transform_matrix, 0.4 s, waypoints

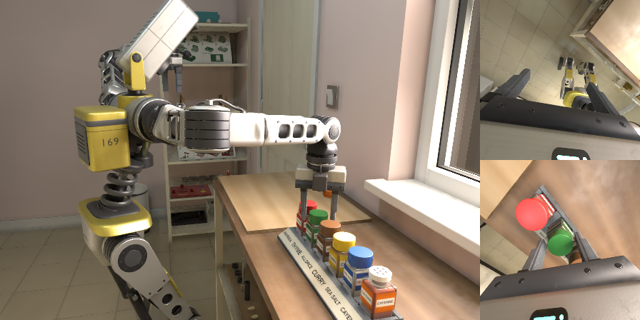R 280 -527 103, 1 1 -100, 66 -75 0, 56. L 280 259 360, 0 0 -100, 0 -100 0, 110. Base. Camera -340 -1083 452, 56 79 -25, 82 -58 0
right matrix: 0.754 0.657 0.006 0.280 0.657 -0.754 0.006 -0.527 0.008 -0.001 -1.000 0.103; gripper: 0.056
left matrix: 1.000 0.001 0.001 0.280 0.001 -1.000 -0.001 0.259 0.001 0.001 -1.000 0.360; gripper: 0.110
base: 0.000 0.000 0.000

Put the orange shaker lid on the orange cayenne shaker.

right matrix: 0.760 0.650 0.005 0.281 0.650 -0.760 0.006 -0.527 0.008 -0.001 -1.000 0.122
